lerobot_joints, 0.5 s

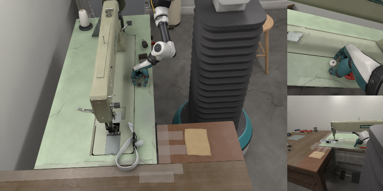R joints -41 28 107 -25 -69 143, 183 -479 15, 39 -12 -91, -27 -96 1, 25, tips 16 18 124, 16 71 125, 6 44 74, -10 41 66, -22 39 59. Torso joints 431. Camera 1319 -398 1081, -70 -4 -71, 1 100 -7
{"j1.pos": -41.5, "j2.pos": 28.4, "j3.pos": 106.5, "j4.pos": -24.7, "j5.pos": -68.8, "j6.pos": 142.9, "grip.pos": 26, "thumb_x.pos": 16.0, "thumb_y.pos": 17.6, "thumb_z.pos": 124.3, "index_x.pos": 15.5, "index_y.pos": 71.3, "index_z.pos": 125.1, "middle_x.pos": 6.1, "middle_y.pos": 43.6, "middle_z.pos": 73.6, "ring_x.pos": -9.7, "ring_y.pos": 40.5, "ring_z.pos": 65.7, "little_x.pos": -21.6, "little_y.pos": 39.1, "little_z.pos": 59.2, "t1.pos": 430.7}

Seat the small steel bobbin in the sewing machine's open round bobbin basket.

{"j1.pos": -41.3, "j2.pos": 28.3, "j3.pos": 106.2, "j4.pos": -24.7, "j5.pos": -68.7, "j6.pos": 142.8, "grip.pos": 12, "thumb_x.pos": 15.4, "thumb_y.pos": 27.5, "thumb_z.pos": 123.4, "index_x.pos": 15.6, "index_y.pos": 63.8, "index_z.pos": 123.6, "middle_x.pos": 6.2, "middle_y.pos": 43.3, "middle_z.pos": 68.4, "ring_x.pos": -9.6, "ring_y.pos": 40.6, "ring_z.pos": 60.6, "little_x.pos": -20.6, "little_y.pos": 39.0, "little_z.pos": 56.1, "t1.pos": 430.6}
